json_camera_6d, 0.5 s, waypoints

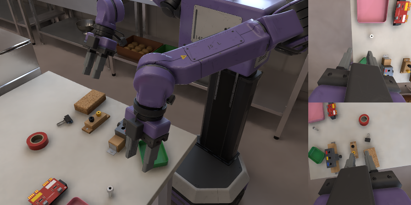R -205 -97 838, -32 94 14, -83 -35 44, 32. L -34 131 597, -18 87 46, -71 -43 55, 47. Camera 608, 0 -78 -62
{"right": {"position": [-0.205, -0.097, 0.838], "rotation": [-0.463, -0.026, -0.886, -0.825, -0.353, 0.441], "gripper": 0.032}, "left": {"position": [-0.034, 0.131, 0.597], "rotation": [-0.679, 0.229, -0.698, -0.713, -0.434, 0.551], "gripper": 0.047}}

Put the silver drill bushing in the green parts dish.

{"right": {"position": [-0.205, -0.097, 0.838], "rotation": [-0.464, -0.024, -0.886, -0.824, -0.355, 0.441], "gripper": 0.032}, "left": {"position": [-0.117, 0.192, 0.627], "rotation": [-0.649, 0.119, -0.752, -0.715, -0.434, 0.548], "gripper": 0.042}}
